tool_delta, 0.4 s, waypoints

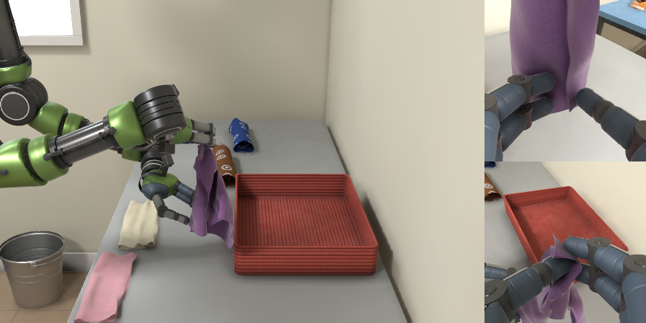R -78 415 1163, 53 44 73, 85 -28 -45, 0, tips 0 -3 140, 12 7 144, -12 7 144. L -114 610 1205, 66 34 -67, -72 0 -70, 18, tips 0 18 146, 12 -17 147, -12 -17 147. Base. Camera 1587, 0 37 93, 100 0 0

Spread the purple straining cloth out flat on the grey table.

R500500500t500516490i500485493m500484492 L501496503500500500489t500494500i500506500m500504500 B500500500
